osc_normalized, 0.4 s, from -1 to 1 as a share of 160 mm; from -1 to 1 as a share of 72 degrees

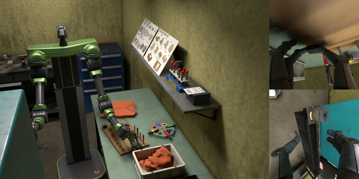R 777 -343 228, 67 -7 -74, 73 -7 67, 70, tips 0 -44 146, 12 43 147, -12 43 147. L 595 416 32, 11 45 -88, -89 45 12, 42, tips 0 20 145, 12 -54 147, -12 -26 148. Base. Camera 2133 -184 1386, -83 31 -46, 36 93 -1

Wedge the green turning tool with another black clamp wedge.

[0.000, 0.000, 0.000, 0.000, 0.000, 0.000, -0.12, 0.000, 0.000, 0.000, 0.000, 0.000, 0.000, 0.000, 0.000, 0.000, -0.006, -0.007, 0.095, 0.038, -0.103, 0.000, 0.56, 0.000, 0.000, 0.000, 0.000, 0.000, 0.000, 0.000, 0.000, 0.000, 0.000, 0.000, 0.000]
